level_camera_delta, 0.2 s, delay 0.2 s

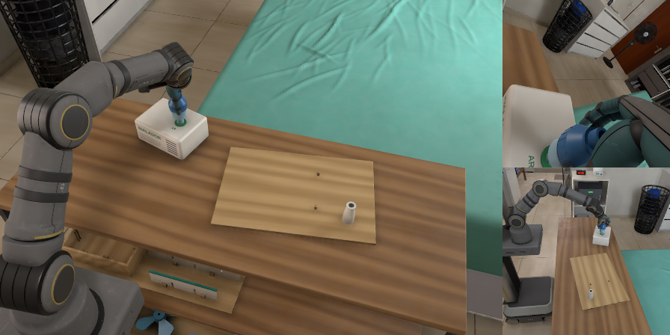R -194 740 920, 1 100 -1, -18 2 98, 51, tips 13 7 104, 20 70 105, 5 71 106. Base. Camera 882, -1 73 68, 100 1 0

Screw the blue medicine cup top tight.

R502499500501446502489t500506500i500495500m500495500 B500500500
